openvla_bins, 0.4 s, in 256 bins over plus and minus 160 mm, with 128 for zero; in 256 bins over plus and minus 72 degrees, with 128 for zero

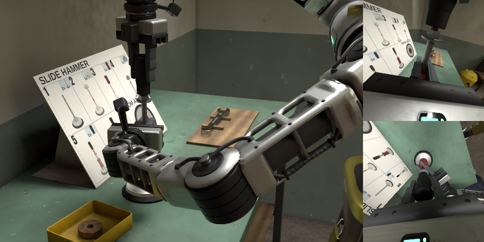R -84 -102 1045, 0 94 34, 75 22 -62, 36. L -80 5 1102, 16 -32 93, 99 5 -15, 12. Base. Camera 546, -1 -94 -34

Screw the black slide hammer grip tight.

128 128 128 128 128 128 109 128 128 128 128 128 128 1 128 128 128
